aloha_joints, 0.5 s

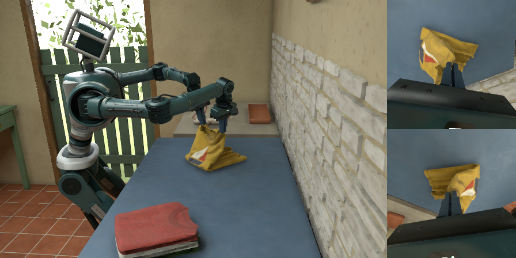R joints 90 35 -80 64 -82 91 90, 586 -215 981, 1 24 -97, -87 -48 -13, 3. L joints 98 4 -95 74 90 -78 9, 525 -68 973, 21 -11 -97, 87 48 13, 4. Torso joints 361. Base. Camera 278 -1539 1449, 13 94 -32, 99 -15 -4
[1.717, 0.069, -1.650, 1.292, 1.566, -1.363, 0.158, 0.04, 1.566, 0.614, -1.395, 1.123, -1.439, 1.596, 1.570, 0.03, 0.361, 0.000, 0.000, 0.000]

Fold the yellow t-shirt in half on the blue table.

[1.718, 0.069, -1.650, 1.293, 1.565, -1.363, 0.160, 0.05, 1.565, 0.615, -1.394, 1.125, -1.439, 1.595, 1.570, 0.00, 0.361, -0.001, -0.001, 0.000]
